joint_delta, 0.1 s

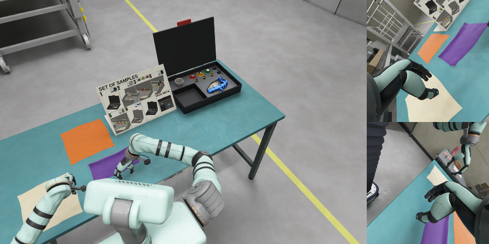R joints 45 38 -39 97 104 -87 -13, 444 -83 109, 0 1 -100, 5 100 1, 40, tips 12 13 104, 18 66 105, 3 66 105. L joints 41 41 -37 117 65 -106 82, 477 142 148, 0 0 -100, -99 15 0, 32, tips 12 -18 104, 18 -62 105, 3 -62 105. Torso joints 320. Base. Camera -225 5 1180, 57 -35 -75, -52 -85 0

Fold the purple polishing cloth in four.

R505493499480504499490500t500500500i500499500m500500500 L503496499483497511488500t500500500i500500500m500500500 B522502500
